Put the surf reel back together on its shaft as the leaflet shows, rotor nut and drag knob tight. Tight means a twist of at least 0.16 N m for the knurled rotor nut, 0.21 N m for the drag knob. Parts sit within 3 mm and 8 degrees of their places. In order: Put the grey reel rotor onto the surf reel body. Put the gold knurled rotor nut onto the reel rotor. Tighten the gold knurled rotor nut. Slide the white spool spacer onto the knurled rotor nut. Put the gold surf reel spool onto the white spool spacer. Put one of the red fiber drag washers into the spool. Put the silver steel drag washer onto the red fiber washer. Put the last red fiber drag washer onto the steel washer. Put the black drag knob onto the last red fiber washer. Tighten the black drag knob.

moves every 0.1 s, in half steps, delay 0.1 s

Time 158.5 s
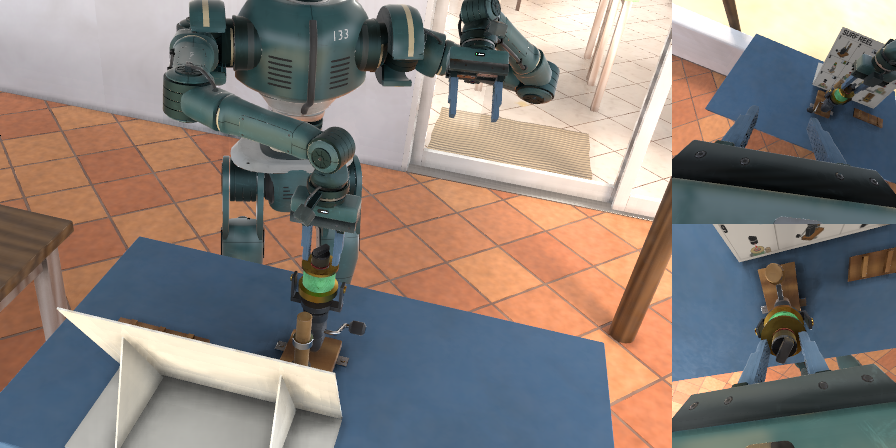C534 R512685492500600500401500510042e449630532 L578637545495570429400500507068e629645620

R498500499500382500500
R500500500500382500500
R502500501501380498500
R500500500501382498500
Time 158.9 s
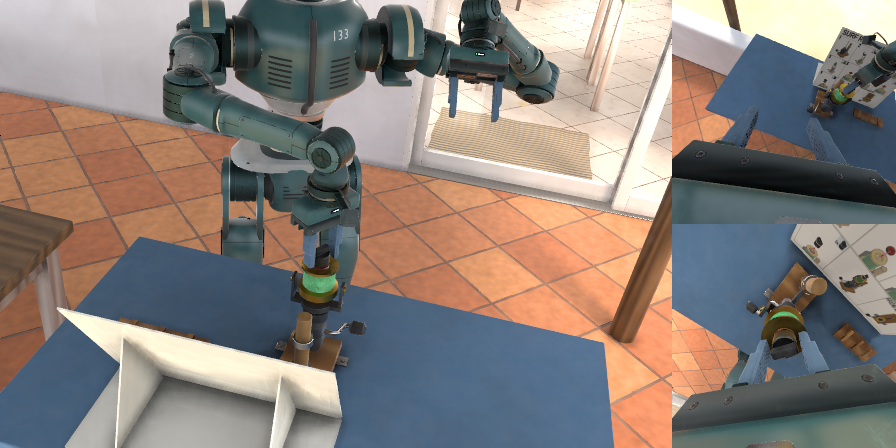C534 R512685492500600500429500430042e448631532 L578637545495570429400500507068e629645620

R498500499501382498500
R500500500499382497500
R500500500499382497500
R500500500500382500500
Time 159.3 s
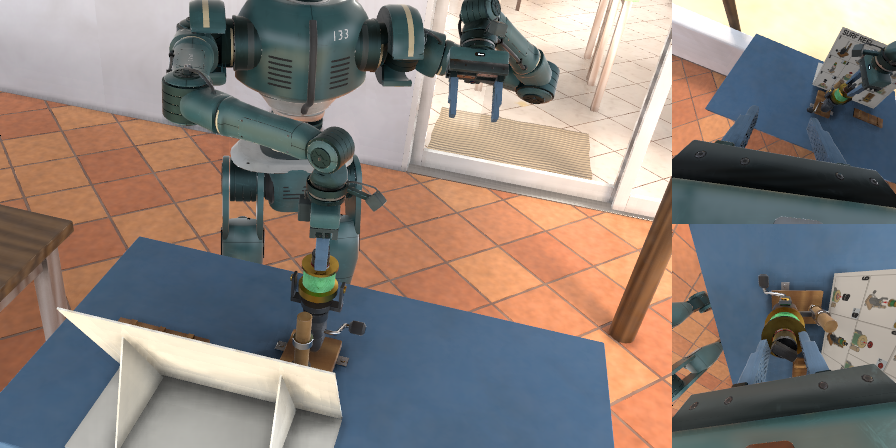C534 R512685492500600500509500400042e448631532 L578637545495570429400500507068e629645620

R500500500500380500500
R502500501501382498500
R500500500501382498500
R500500500500382500500
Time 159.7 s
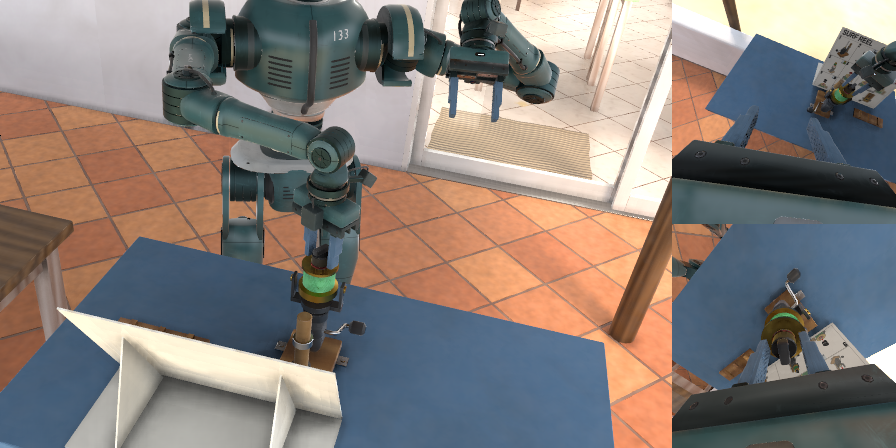C534 R512685492500600500583500444042e448632532 L578637545495570429400500507068e629645620

R500502500500382500500
R500502500501382498500
R500500500501384498500
R500500500500400500500
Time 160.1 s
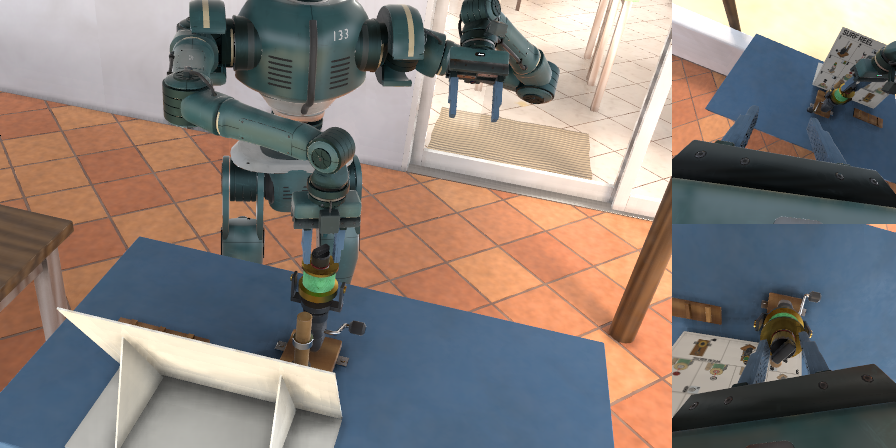C534 R512685492500600500596500527042e448632532 L578637545495570429400500507068e629645620

R500500500500422500500
R500500500500452500500
hold
hold
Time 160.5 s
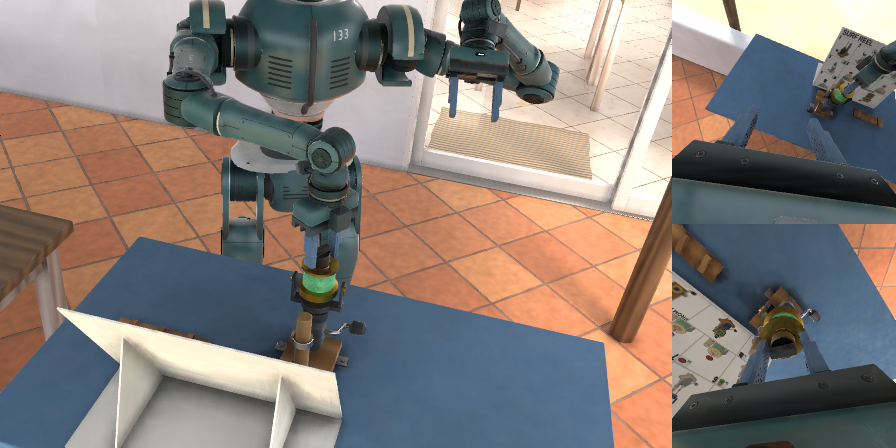C534 R512685492500600500572500570042e448632532 L578637545495570429400500507068e629645620

R500500500500500500460
R500500500500500500460
R500500500500500500463
hold
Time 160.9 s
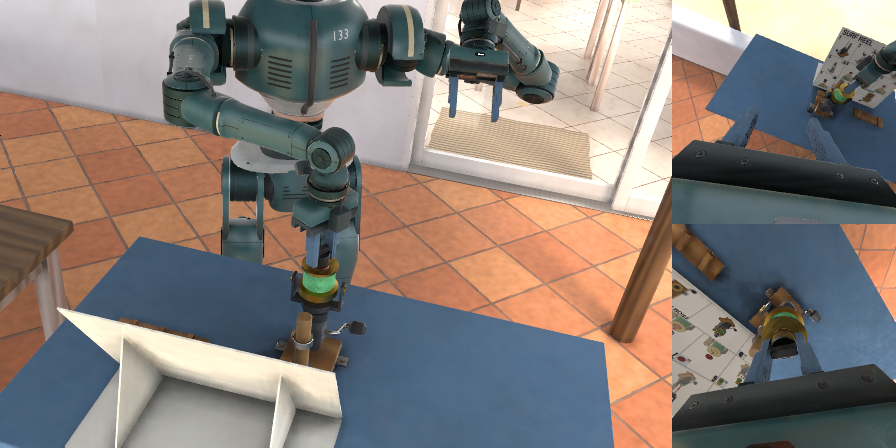C534 R512685492499600500572501570032e448632532 L578637545495570429400500507068e629645620

R501500503500502500500
R501500503500522500500
R501500503500550500500
R501500503500580500500
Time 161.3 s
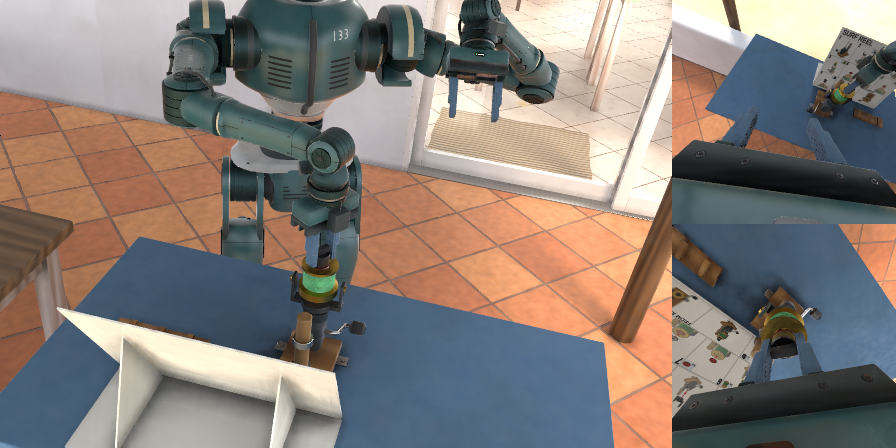C534 R512685492500600500579500561031e448632532 L578637545495570429400500507068e629645620

R501500503500604500500
R501500503499616502500
R501500503499620502500
R501500503499620502500
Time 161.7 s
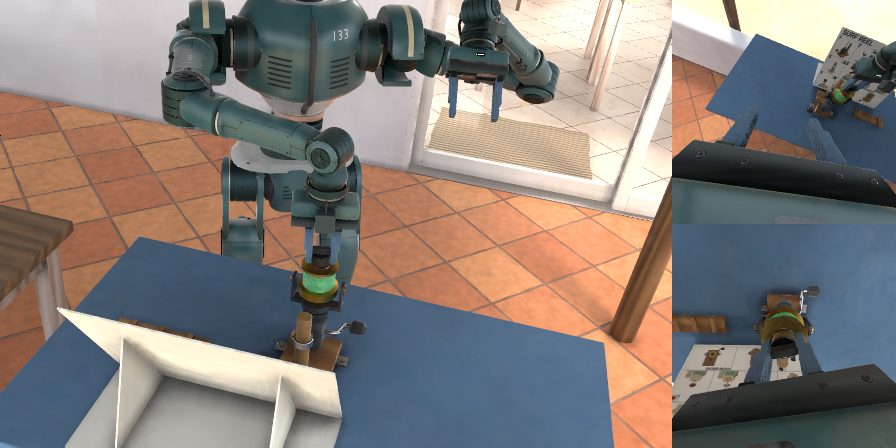C534 R512685492500600500599500490031e448632532 L578637545495570429400500507068e629645620

R501500503501620503500
R501500503501620503500
R501500503501620503500e502492501
R501500503501620503500
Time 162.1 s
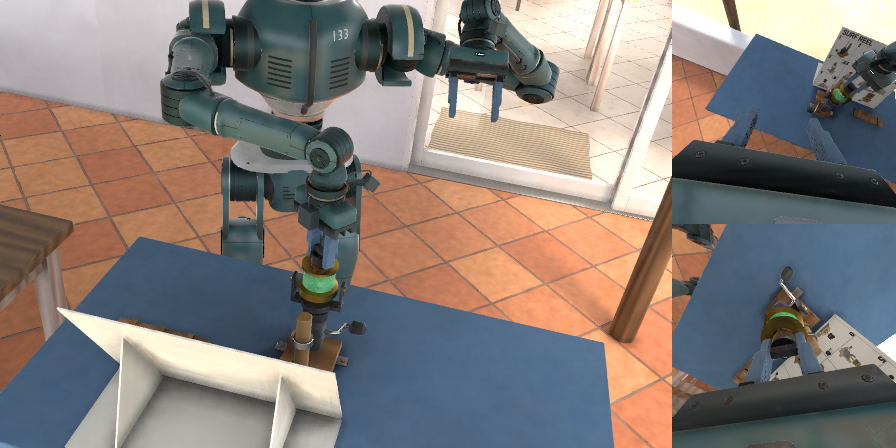C534 R511685492501600499555499417031e448632532 L578637545495570429400500507068e629645620

R501500503501620503500
R501500503501618503500
R501500503503618503500
R501500503502620501500
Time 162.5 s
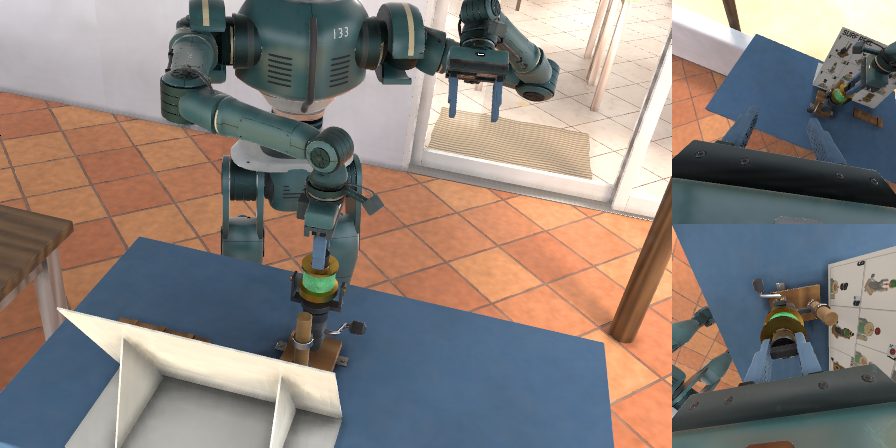C534 R511685492500600499471499404031e448631532 L578637545495570429400500507068e629644621

R501500503502620501500
R502500501502618501500
R502500501502620501500
R502500501502618501500
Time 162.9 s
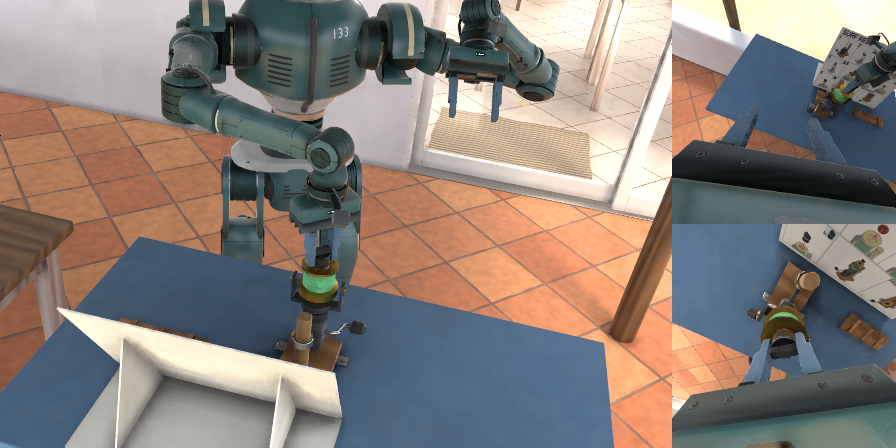C534 R511685492500600499407500462031e448631532 L578637545496570429400500507068e629644621

R502500501502618501500
R501500503502618501500
R501500503502618501500
R501500503502618501500
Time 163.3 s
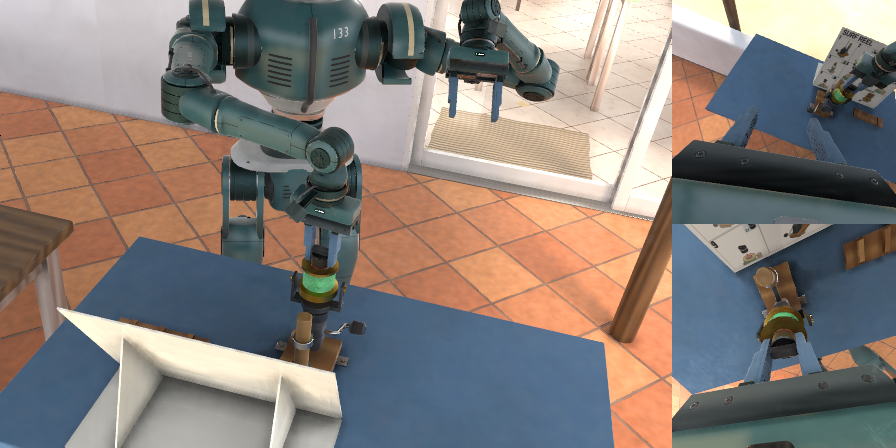C534 R512685492500600499412501547031e448631532 L578637545495570429400500507068e629644621

R501500503502618501500e502492501
R501500503502600501500
R501500503502578501500
R501500503502546501500
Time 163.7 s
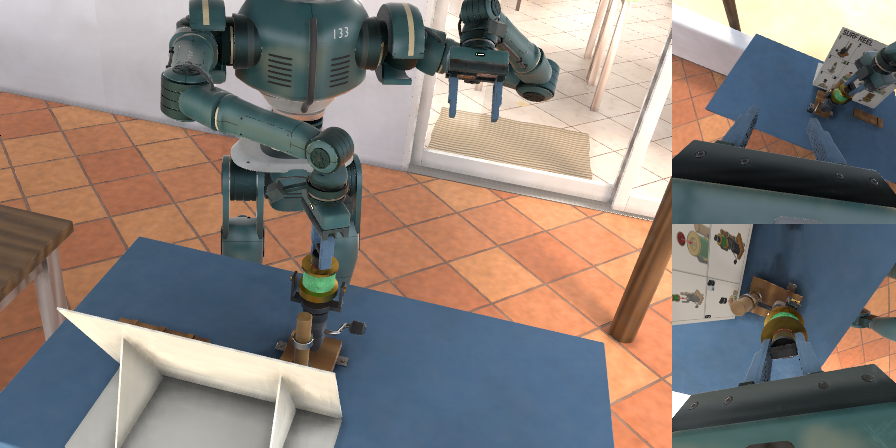C534 R512685492500600499472501596031e448630532 L578637545495570429400500507068e629644621

R501500503502518501500
hold
hold
R501500503502498501510
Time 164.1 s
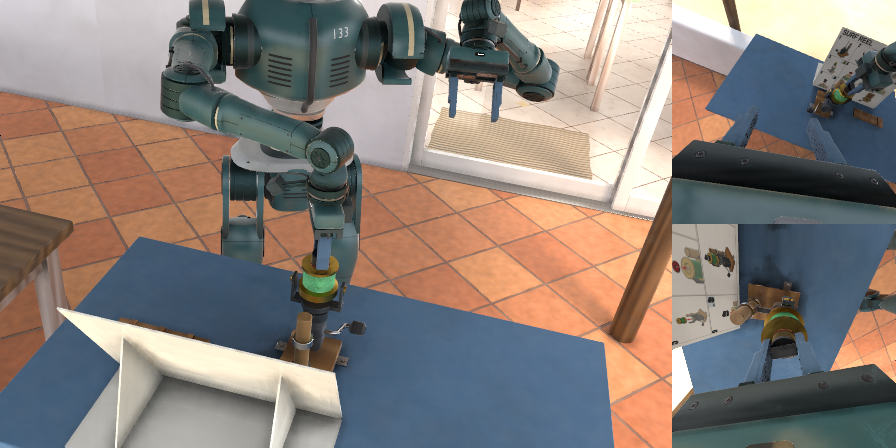C534 R512685492500600499486501599031e448629532 L578637545495570429400500507068e629644621

hold
hold
R498500499502500501500
R498500499502490501500
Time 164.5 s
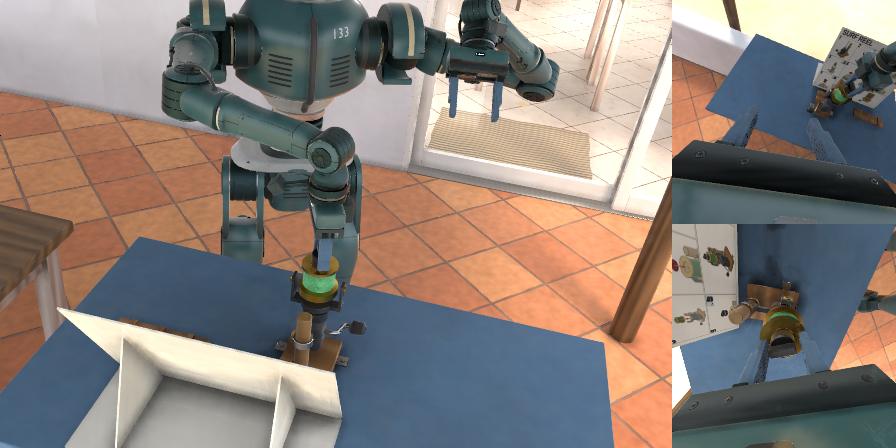C534 R512685492500600500485500599041e448630532 L578637545495570429400500507068e629644621

R500500500500466500500
R500500500500436500500
R500500500501408498500
R500500500501390498500
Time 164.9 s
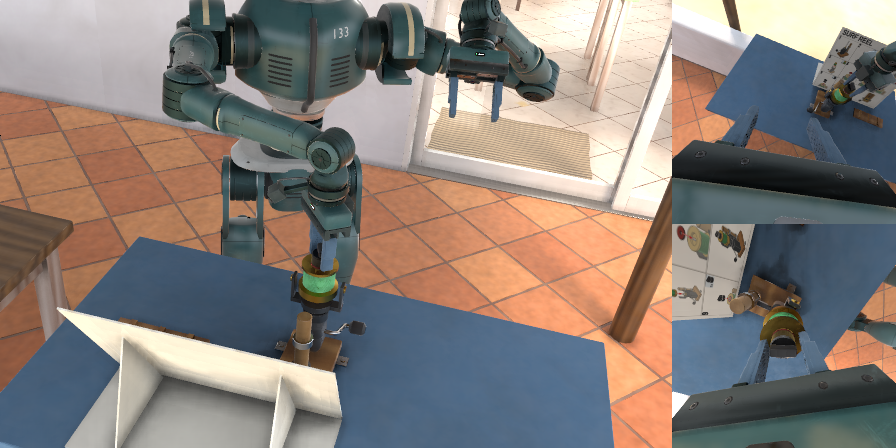C534 R512685492500600500453500588041e448630532 L578637545495570429400500507068e629644621

R500500500499382497500
R500500500499382497500
R500500500500382500500
R500500500500382500500
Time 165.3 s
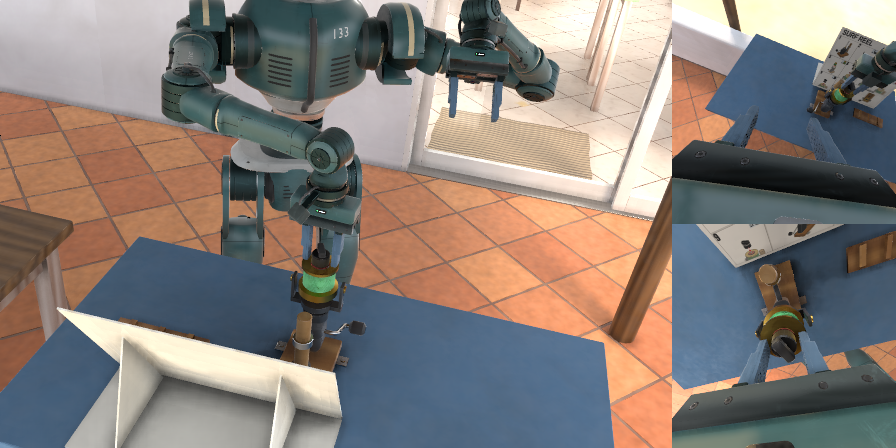C534 R512685492500600500402500521041e448630532 L578637545495570429400500507068e629644621

R500500500501382498500
R500500500501382498500
R500500500499382497500
R500500500499382497500
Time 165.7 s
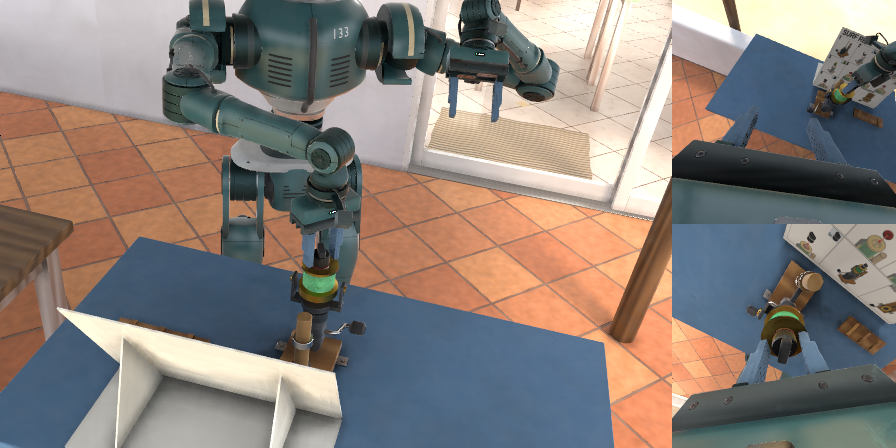C534 R512685492500600500422500438041e448631532 L578637545495570429400500507068e629644621

R500500500500382500500
R500500500500382500500
R501500498501382498500
R501500498501380498500
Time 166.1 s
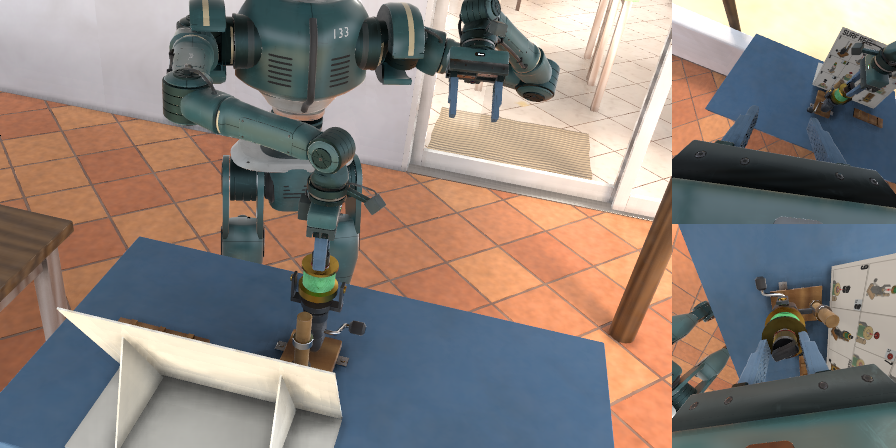C534 R512685492500600500498500400041e448631532 L578637545495570429400500507068e629644621

R500500500501382498500
R500500500499382497500
R500500500499382497500
R500500500500382500500
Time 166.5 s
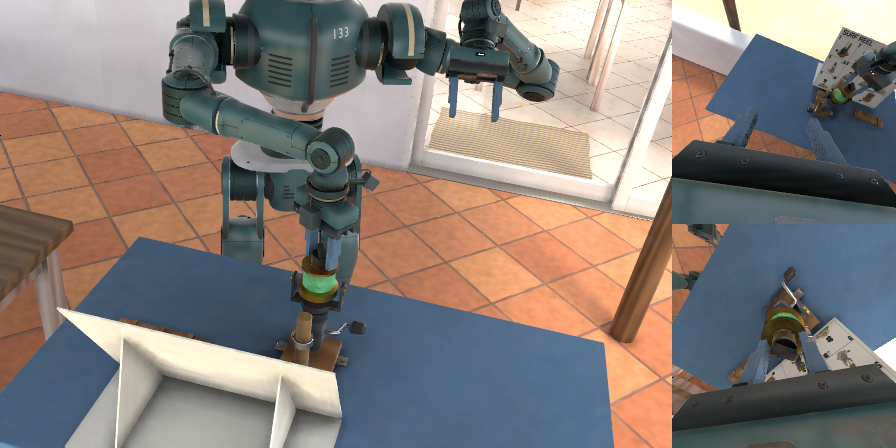C534 R512685492500600500576500435041e448632532 L578637545495570429400500507068e629644621

R500500500500380500500
R500500500500382500500
R500500500501382498500
R500500500501390498500
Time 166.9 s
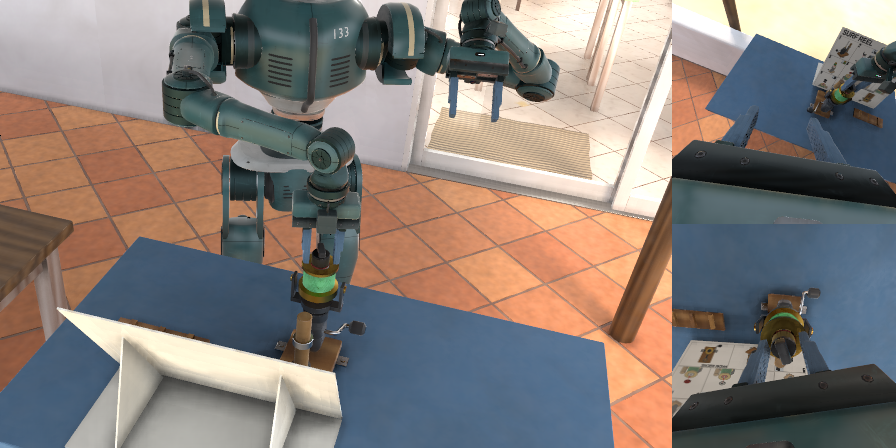C534 R512685492500600500599500517041e448632532 L578637545495570429400500507068e629644621

R500500500500410500500
R500500500500438500500
R500500500500468500500
hold
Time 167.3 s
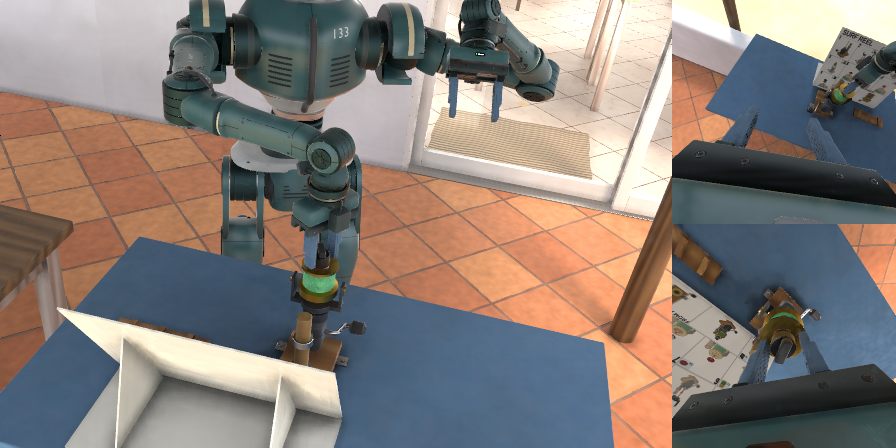C534 R512685492500600500573500569041e448632532 L578637545495570429400500507068e629644621

hold
R500500500500502500460
R500500500500500500460
R500500500500500500460
hold
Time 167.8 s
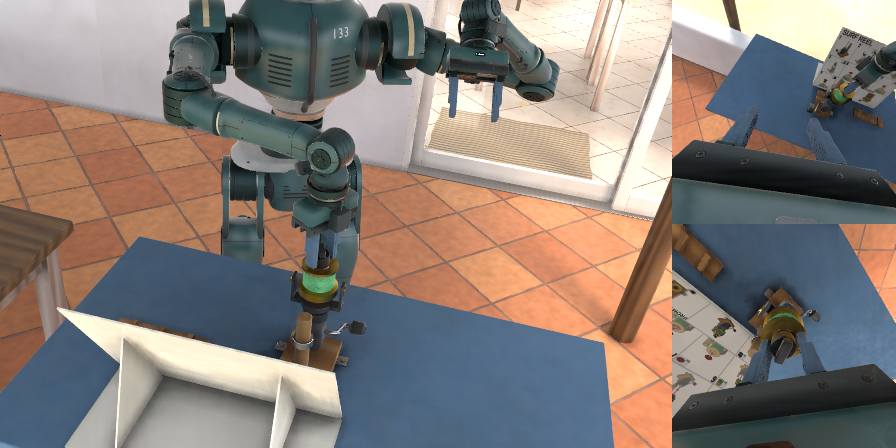C534 R512685492500600500572500570032e448632532 L578637545495570429400500507068e629644621

R501500503500502500500
R501500503500522500500
R501500503500548500500
R501500503500580500500
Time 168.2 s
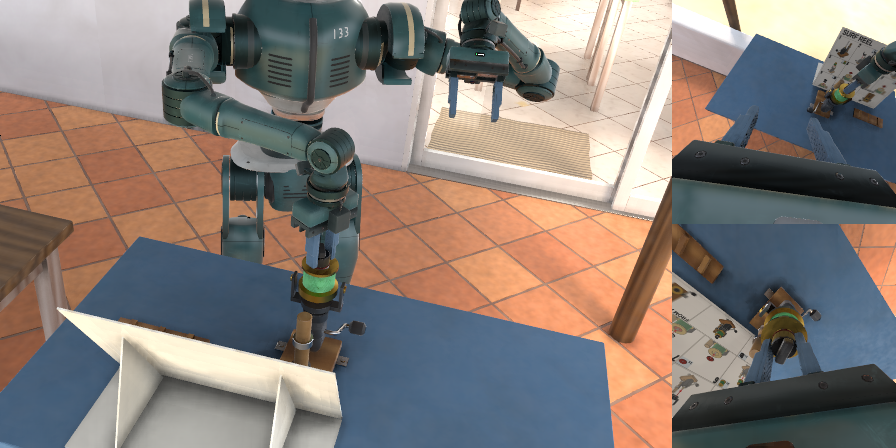C534 R512685492500600500576500565031e448632532 L578637545495570429400500507068e629644621

R501500503499604502500
R501500503499616502500
R501500503499620502500
R501500503501620503500
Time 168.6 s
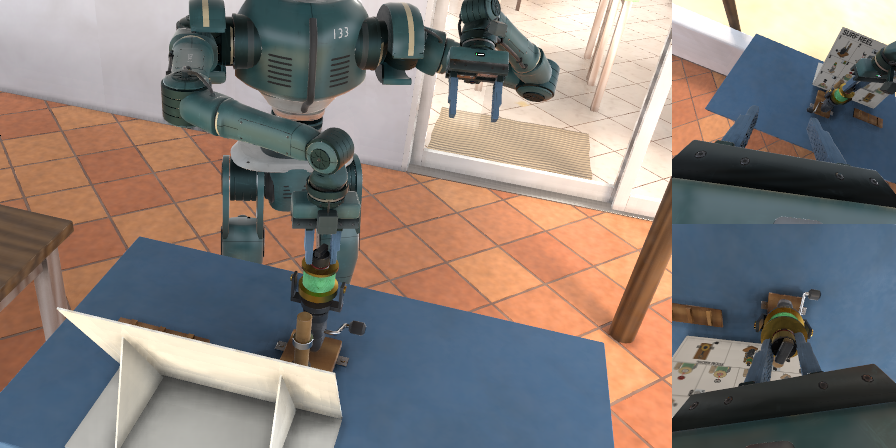C534 R512685492500600500600500501031e448632532 L578637545495570429400500507068e629644621

R501500503501618503500
R501500503501618503500
R501500503501620503500
R501500503501620503500
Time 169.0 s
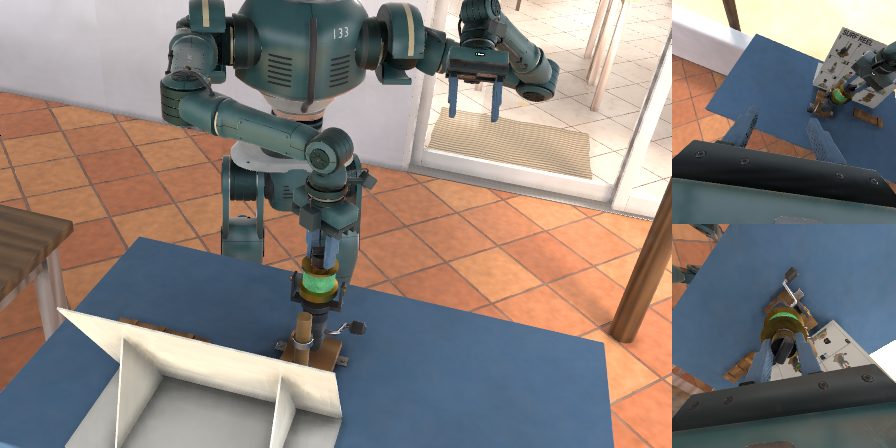C534 R512685492501600499564499423031e448632532 L578637545495570429400500507068e629644621

R501500503501620503500
R501500503501618503500
R501500503501618503500e506494500
R501500503502620501500
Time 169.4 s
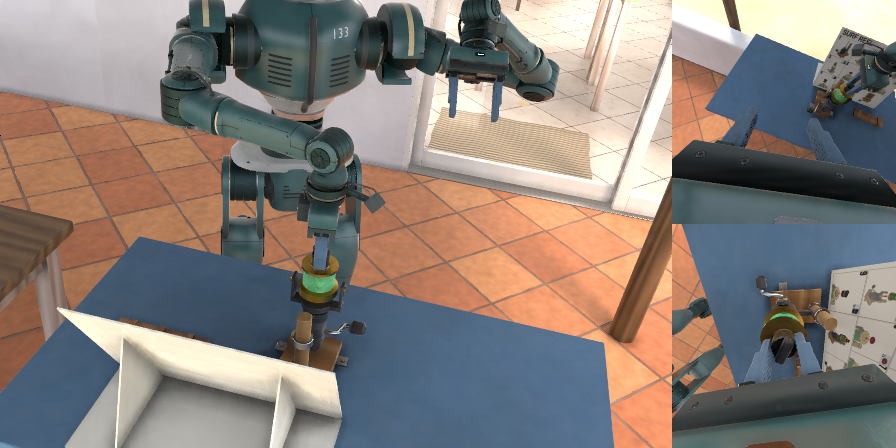C534 R512685492500600499482499402031e448632532 L578637545495570429400500507068e629644621

R501500503502620501500
R501500503502618501500
R501500503502618501500
R501500503502618501500
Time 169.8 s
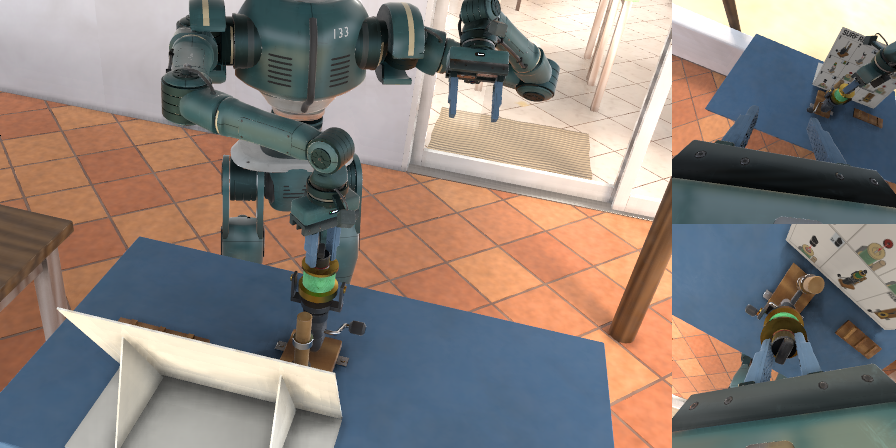C534 R512685492500600499412499452031e448631532 L578637545495570429400500507068e629644621

R501500503502618501500
R501500503502618501500
R501500503502620501500e502494501
R501500503502620501500
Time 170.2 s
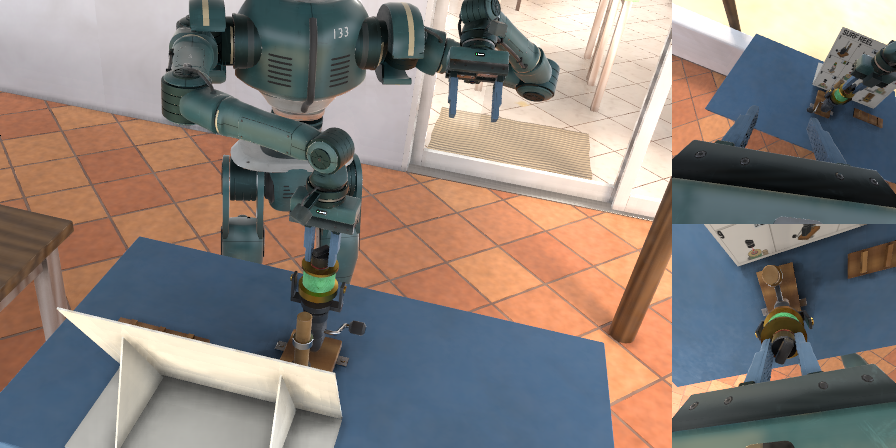C534 R512685492500600499407500537031e448631532 L578637545495570429400500507068e629644621

R501500503502616501500
R501500503502600501500
R501500503502578501500
R501500503502548501500
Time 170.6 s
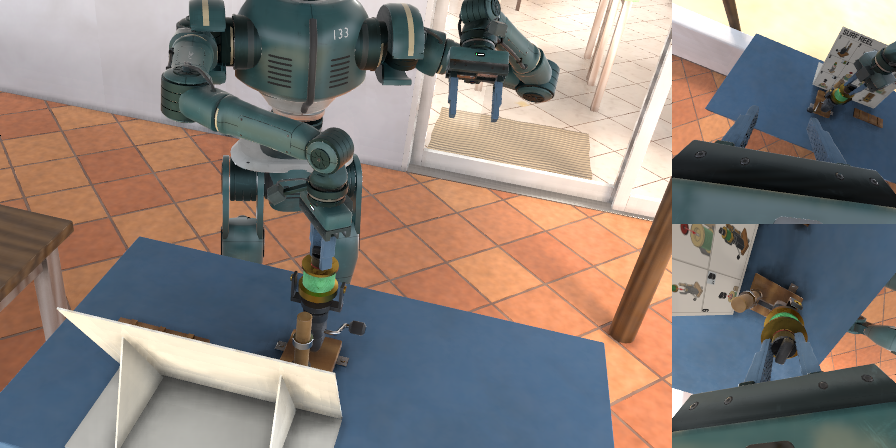C534 R512685492500600499464501593031e448630532 L578637545496571429400500507068e629644620

hold
hold
R501500503502500501511
hold
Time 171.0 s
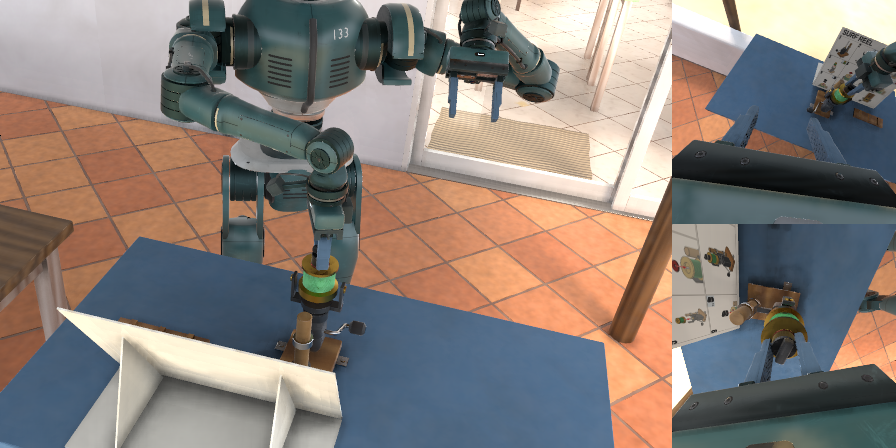C534 R512685492500600499485501599031e448630532 L578637545495570429400500507068e629644620

hold
hold
R498500499500498500500
R500500500500478500500
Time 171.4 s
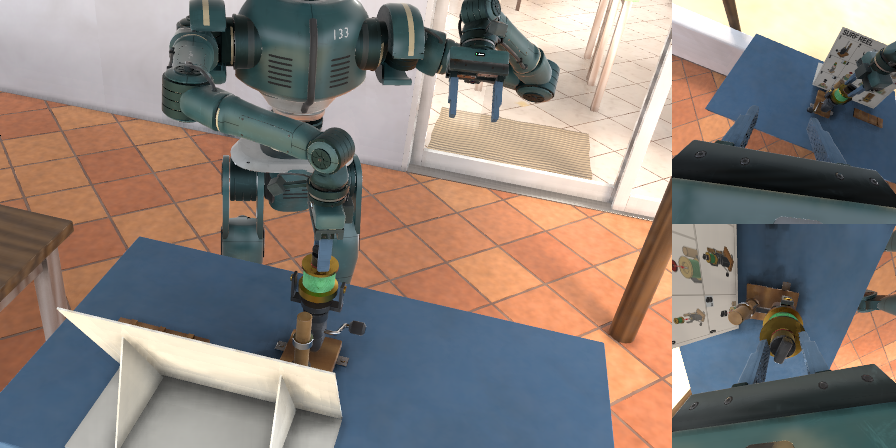C534 R512685492500600500485500599042e448630532 L578637545495570429400500507068e629644620

R501500498500450500500
R500500500500420500500
R500500500500396500500
R500500500501386498500
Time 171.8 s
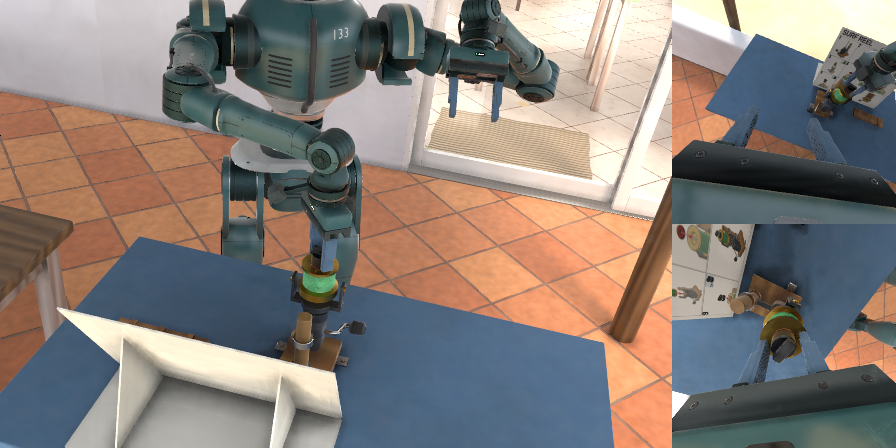C534 R512685492500600500452500588042e448630532 L578637545495570429400500507068e629644620

R500500500501382498500
R498500499501382498500
R500500500500382500500
R500500500498382499500
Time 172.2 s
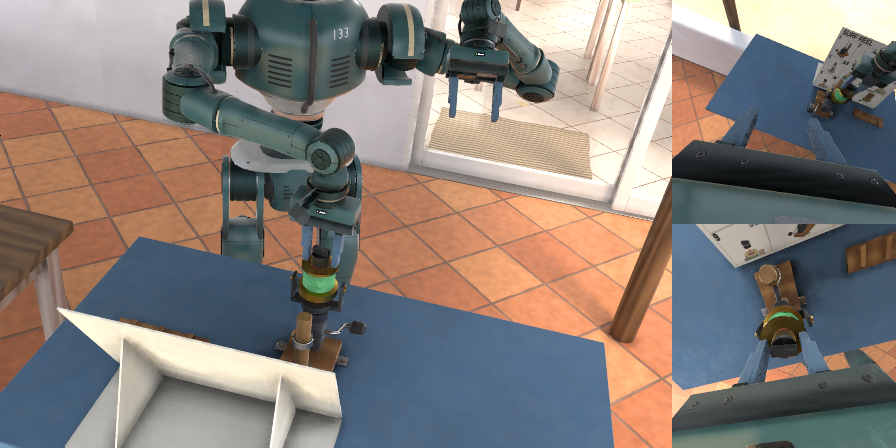C534 R512685492500600500402500521042e448631532 L578637545495570429400500507068e629644620

R502500501501382498500
R500500500501382498500
R500500500501382498500
R500500500501382498500
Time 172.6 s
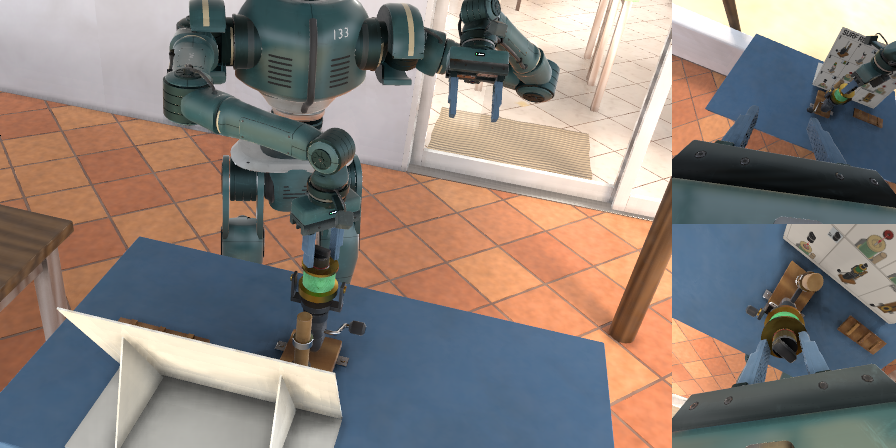C534 R512685492500600500421500438042e448631532 L578637545495570429400500507068e629644620

R500500500501382498500
R500500500499382497500
R500500500499382497500
R500500500500382500500
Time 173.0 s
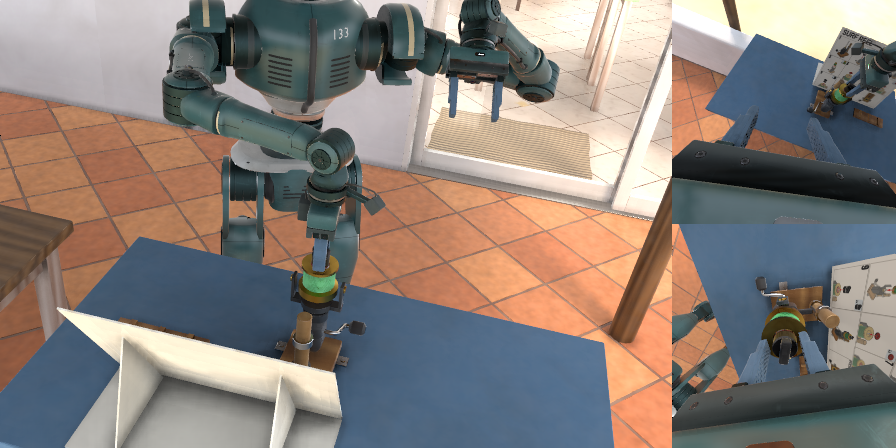C534 R512685492500600500498500400042e448632532 L578637545495570429400500507068e629644620

R500500500500382500500
R500500500501382498500
R500500500501382498500
R500500500501382498500
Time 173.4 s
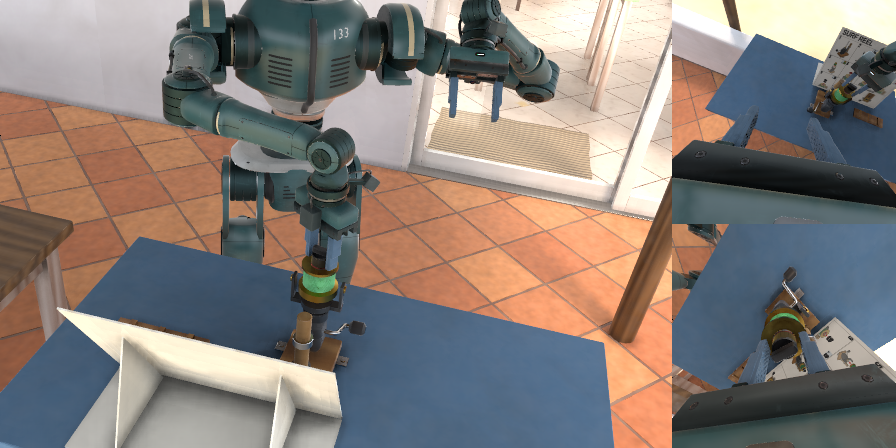C534 R512685492500600500576500435042e448632532 L578637545495570429400500507068e629644620

R500500500500382500500
R500500500500382500500
R500500500501384498500
R500500500501400498500
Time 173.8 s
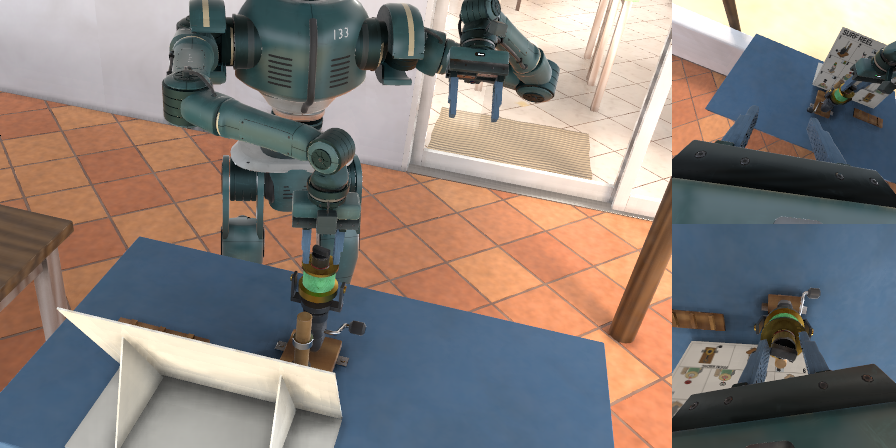C534 R512685492499600500599501517042e448632532 L578637545495570429400500507068e629644620

R500500500500422500500
R500500500500452500500
hold
hold
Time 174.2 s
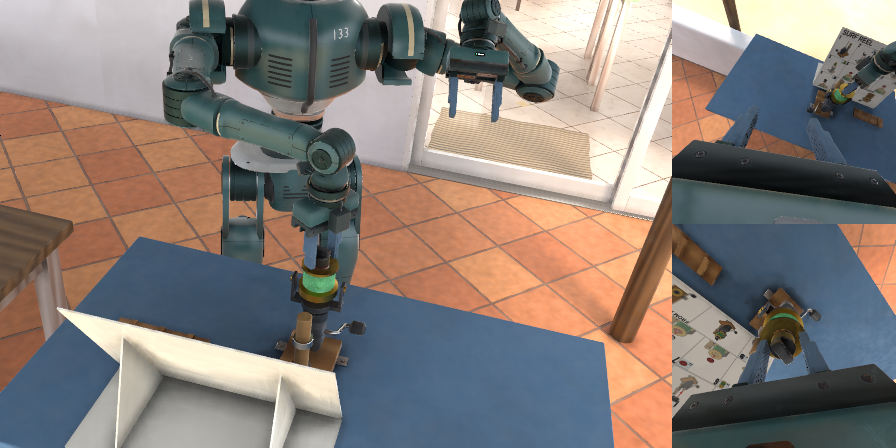C534 R512685492500600500573500569042e448633532 L578637545495570429400500507068e629644620

R500500500500500500460
R500500500500500500460
R500500500500500500461
hold
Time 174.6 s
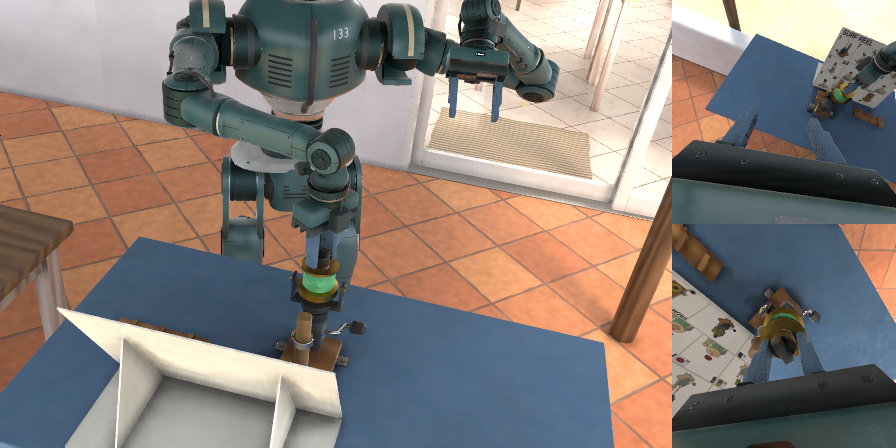C534 R511685492500600500572500570031e448633532 L578637545495570429400500507068e629644620

R502500501500502500500
R502500501500520500500
R502500501500542500500
R502500501500566500500
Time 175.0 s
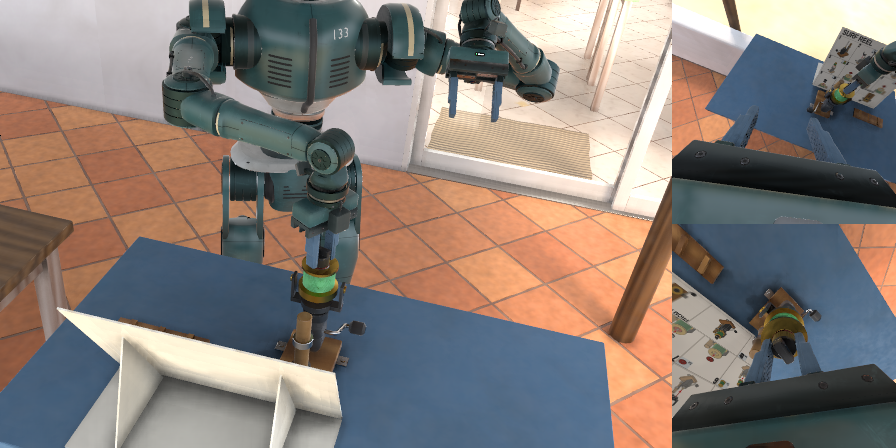C534 R511685492500600500576500565030e448633532 L578637545495570429400500507068e629644620

R502500501500586500500
R502500501499598502500
R502500501499600502500
R502500501499600502500
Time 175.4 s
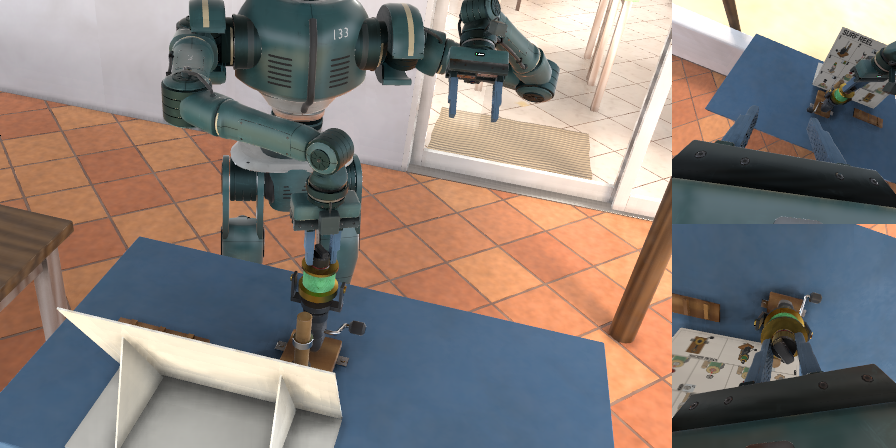C534 R512685492500600500599500512030e448633532 L578637545495570429400500507068e629644620

R502500501499600502500
R500500500501598503500
R499500502501600503500
R499500502501600503500
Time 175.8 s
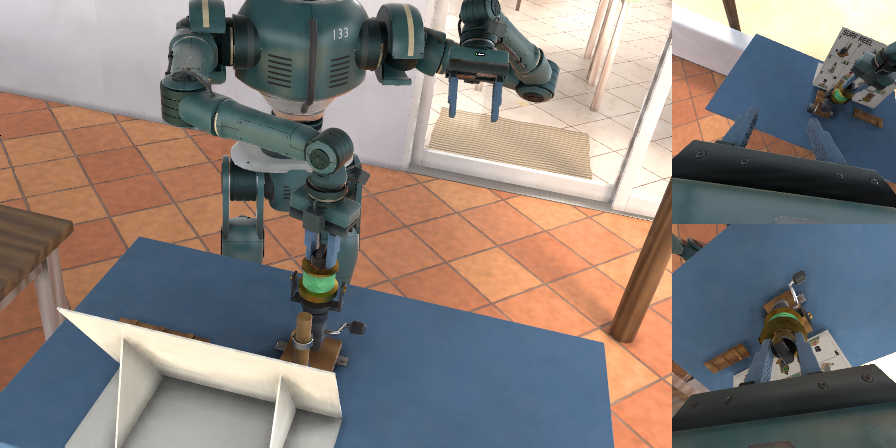C534 R512685492501600499581499442030e448633532 L578637545496570429400500507068e629644620

R501500503501600503500
R501500503501586503500e506494500
R501500503502566501500
R501500503502550501500
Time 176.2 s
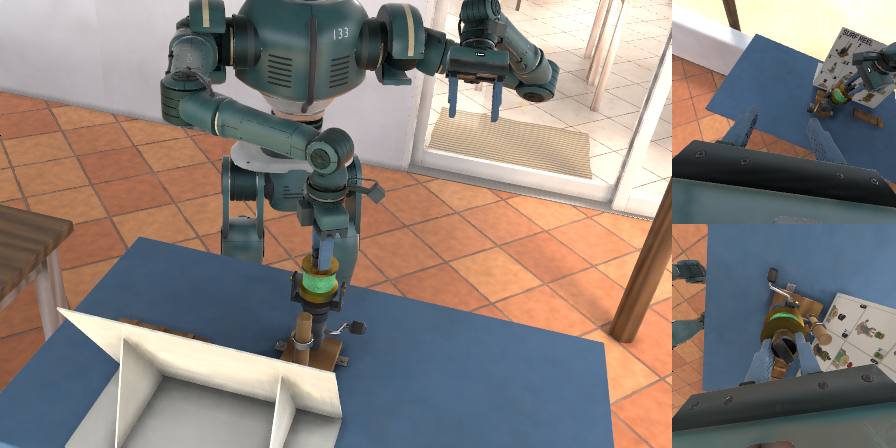C534 R512685492500600499524499403030e448632532 L578637545495570429400500507068e629644620

R501500503502542501500
R501500503502540501500
R501500503502538501500
R501500503502538501500
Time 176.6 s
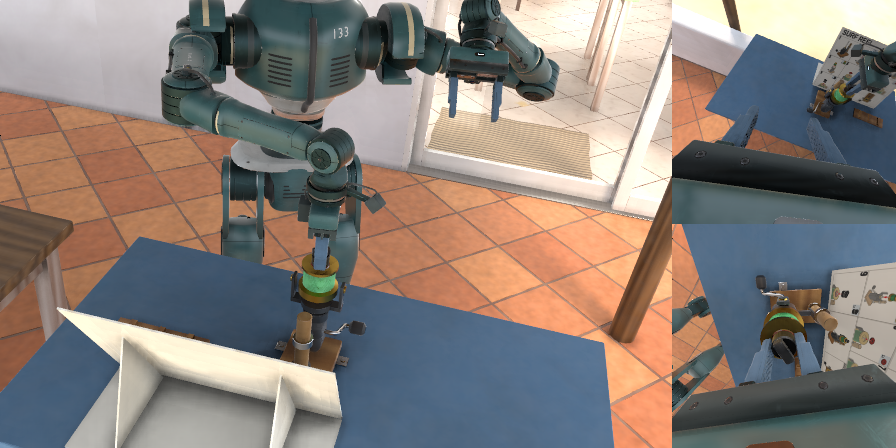C534 R512685492500600499489499401030e448632532 L578637545495570429400500507068e629644621

R501500503502538501500
R501500503503538499500
R501500503503538499500
R501500503502538501500
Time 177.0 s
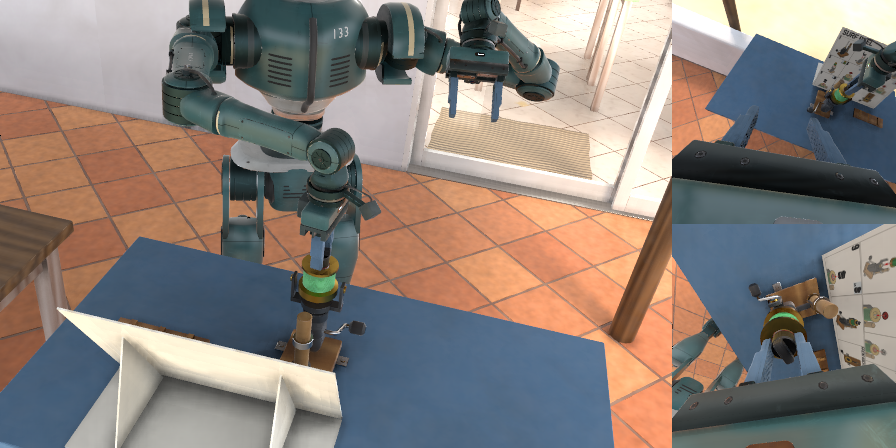C534 R512685492500600499462499407030e448632532 L578637545495570429400500507068e629644621

R501500503502538501500
R501500503501540498500
R501500503501540498500
R501500503502540501500
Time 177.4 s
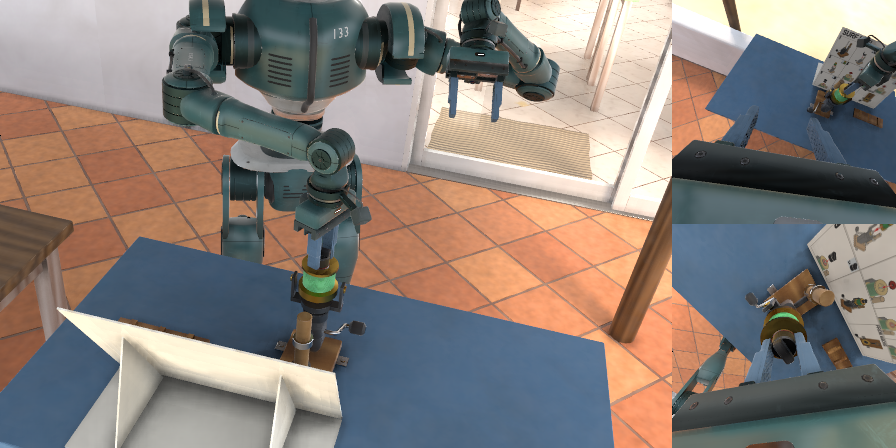C534 R512685492500600499438499422030e448632532 L578637545495570429400500507068e629644621

R501500503502538501500
R501500503500530500500
R501500503500522500500
R501500503500516500500
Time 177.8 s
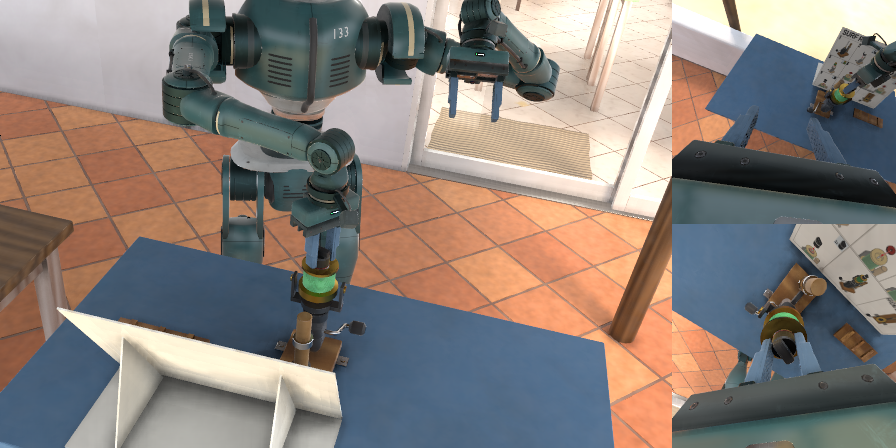C534 R512685492500600500420499440030e448632532 L578637545495570429400500507068e629644621

R501500503500514500500
R501500503502514501500
R501500503502514501500
R501500503500514500500
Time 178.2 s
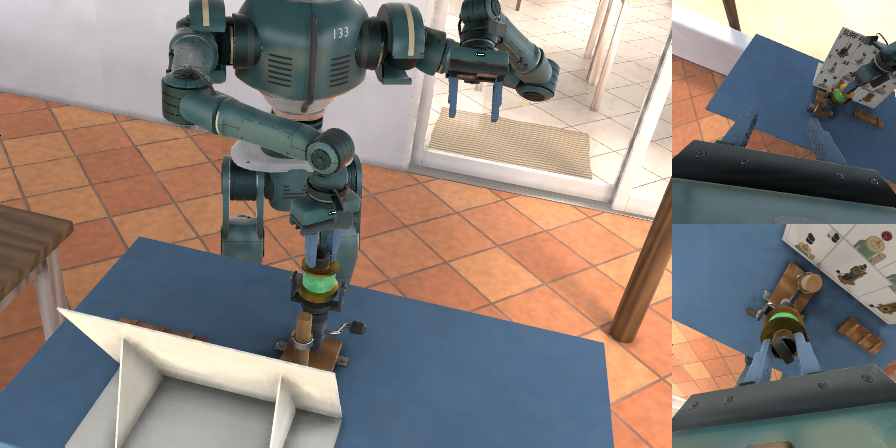C534 R512685492500600500414500448030e448632532 L578637545495570429400500507068e629644621

R500500500500498500500
hold
hold
hold
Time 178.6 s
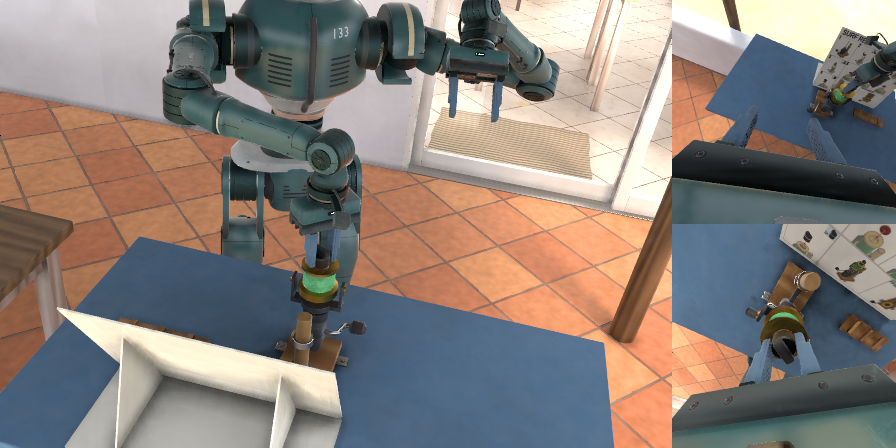C534 R512685492500600500413500451030e448632532 L578637545495570429400500507068e629644621

hold
R499498502500506500500
R501498503500516500500
R501498503500526500500
R501498503500534500500
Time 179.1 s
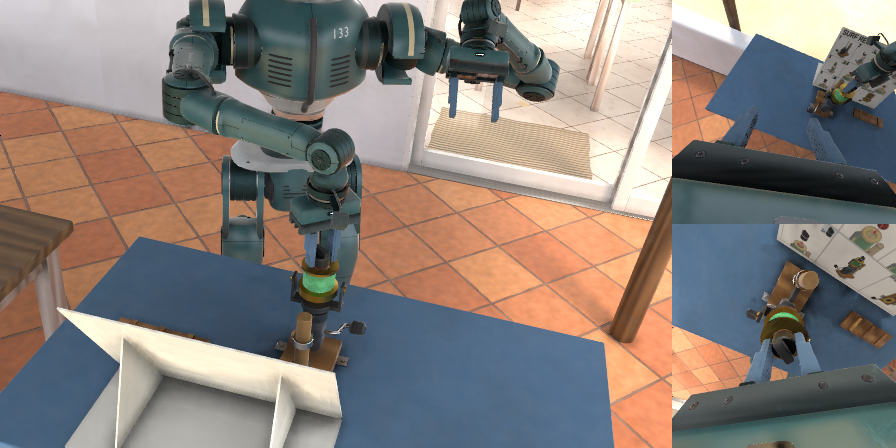C534 R512685492500600500410500457030e448632532 L578637545495571429400500507068e629644621

R501498503500538500500
R501498503500538500500
R501498503500538500500
R501498503500538500500
